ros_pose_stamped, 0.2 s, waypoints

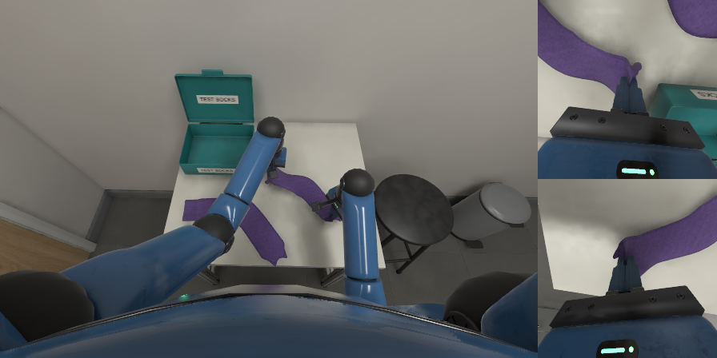R 396 -213 856, 5 0 -100, 89 46 5, 4. L 555 -8 857, 1 -1 -100, 12 99 -1, 4. Base. Head 0 60. Camera 98 -1 1599, 50 0 -87, 0 -100 0
right_pose: {position: {x: 0.3959, y: -0.2129, z: 0.8561}, orientation: {x: 0.520, y: 0.854, z: 0.014, w: 0.021}}
right_gripper: {position: 0.0042}
left_pose: {position: {x: 0.5552, y: -0.0081, z: 0.8569}, orientation: {x: 0.058, y: 0.998, z: -0.004, w: 0.007}}
left_gripper: {position: 0.0041}
base: {forward: 0.0000, left: 0.0000, turn_left: 0.000}
head: {pan: 0.002, tilt: 1.047}

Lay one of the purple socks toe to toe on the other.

right_pose: {position: {x: 0.3868, y: -0.1875, z: 0.8901}, orientation: {x: 0.517, y: 0.853, z: 0.041, w: 0.052}}
right_gripper: {position: 0.0061}
left_pose: {position: {x: 0.5434, y: 0.0208, z: 0.8915}, orientation: {x: 0.056, y: 0.998, z: -0.007, w: 0.022}}
left_gripper: {position: 0.0000}
base: {forward: -0.0003, left: -0.0001, turn_left: 0.000}
